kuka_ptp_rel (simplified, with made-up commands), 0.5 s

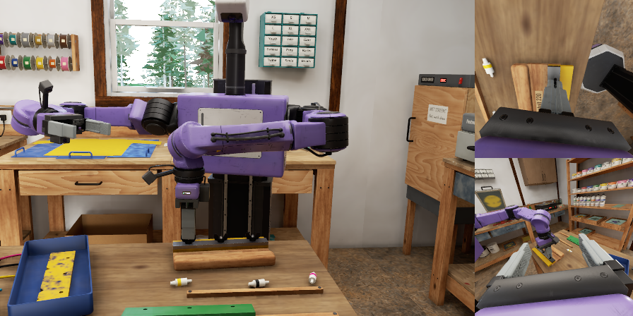R joints 133 93 52 110 154 64 -101, 481 -266 274, 32 95 -7, 95 -31 5, 94. L joints 93 13 85 83 61 104 -43, 504 -21 52, 1 0 -100, -98 -18 -1, 3. Torso joints 650. Camera 1385 233 413, -97 -16 -20, -17 99 2

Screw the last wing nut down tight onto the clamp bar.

R: PTP_REL {A1 0.03, A2 0.11, A3 0.06, A4 0.18, A5 -0.11, A6 -0.10, A7 0.15}
L: PTP_REL {A1 0.87, A2 4.50, A3 4.53, A4 5.75, A5 0.48, A6 -0.26, A7 8.48}
L: GRIP(62.2)
